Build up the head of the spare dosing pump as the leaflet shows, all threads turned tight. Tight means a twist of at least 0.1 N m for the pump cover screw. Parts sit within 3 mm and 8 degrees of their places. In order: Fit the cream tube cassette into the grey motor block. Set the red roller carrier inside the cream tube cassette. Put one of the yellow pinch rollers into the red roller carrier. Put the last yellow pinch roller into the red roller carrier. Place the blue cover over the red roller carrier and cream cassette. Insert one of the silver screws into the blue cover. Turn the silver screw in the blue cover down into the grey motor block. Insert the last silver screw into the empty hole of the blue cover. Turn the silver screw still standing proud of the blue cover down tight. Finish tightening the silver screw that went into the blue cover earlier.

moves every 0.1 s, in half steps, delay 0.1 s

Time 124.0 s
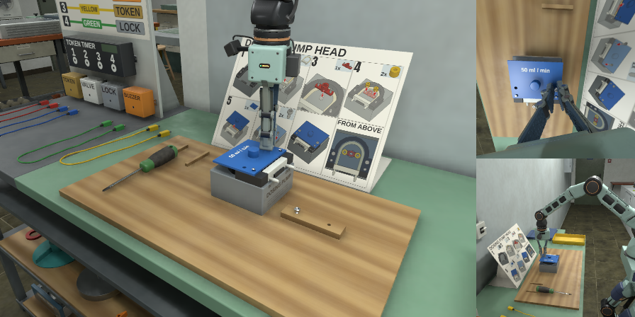C527 R513571406500600500540500592009e462455351

R506502505500618500500
R507502504500618500500
R509502502500618500500
R507500501498602499510
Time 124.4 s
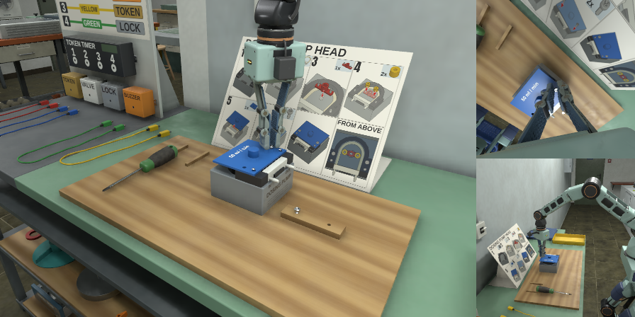C527 R514571408499600500597501526009e457457357

R502500501500518497506
R496498499500430497500
R494498498500388500500
R493500496500380500500e526486470
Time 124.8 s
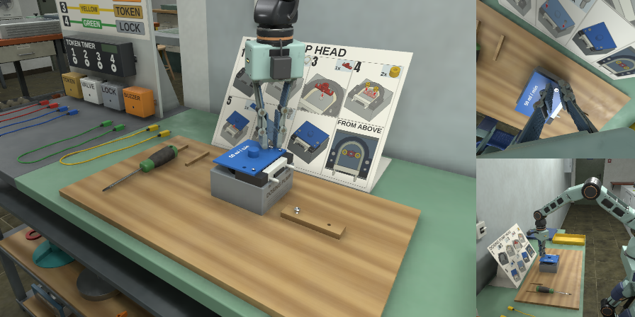C527 R514571407500600500595500531015e455458358

R494500495500380500500e528488468
R495498493498382499500e525490471
R497500495498382499500
R498502493500380500500
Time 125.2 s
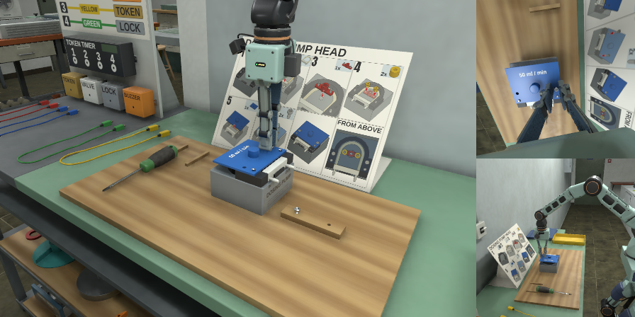C527 R513571406500600500534500594015e461455352

R499504492500382500500
R501502493500398500485
R501502498500480500500
R500502506499570502500
